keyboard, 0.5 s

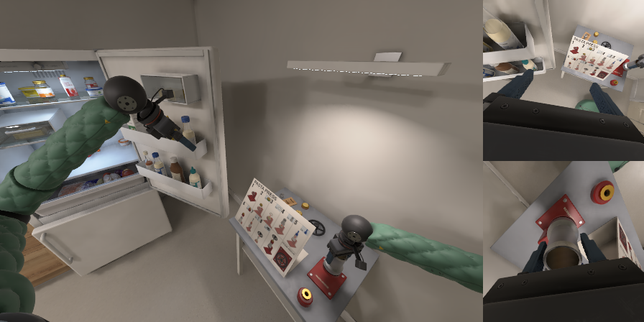R 394 702 342, 0 100 0, -99 0 -16, 64. L -207 247 518, 38 81 46, 70 8 -71, 110. Base. Camera 1684, 0 54 84, 100 0 0

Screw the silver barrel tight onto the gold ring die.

R> d1 r1 x22 L> d1
